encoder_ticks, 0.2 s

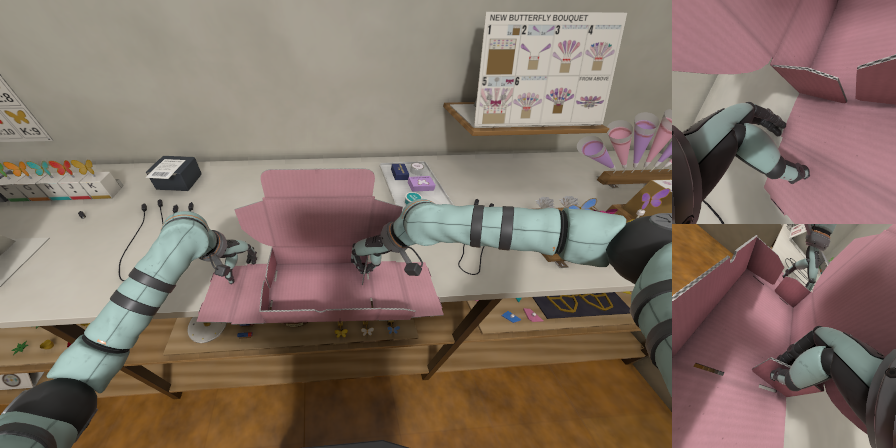R joints 76 57 -82 99 102 -41 -4, 499 -105 865, 0 0 -100, 38 92 0, 0, tips 13 32 104, 18 40 105, 7 42 104. L joints 37 31 -18 95 70 -99 31, 536 197 837, -12 8 -99, -86 50 14, 60, tips 13 -4 104, 17 -79 105, 3 -75 105. Torso joints 241. Base. Camera 142 -6 1370, 71 -6 -70, -7 -100 1
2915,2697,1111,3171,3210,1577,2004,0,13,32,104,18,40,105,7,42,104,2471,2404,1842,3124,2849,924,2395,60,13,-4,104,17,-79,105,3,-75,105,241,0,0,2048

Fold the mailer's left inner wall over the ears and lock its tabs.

2906,2690,1109,3157,3213,1580,1989,0,17,63,87,15,20,93,4,34,99,2472,2409,1838,3130,2864,900,2417,55,13,-4,104,20,-69,105,3,-74,105,240,0,0,2048
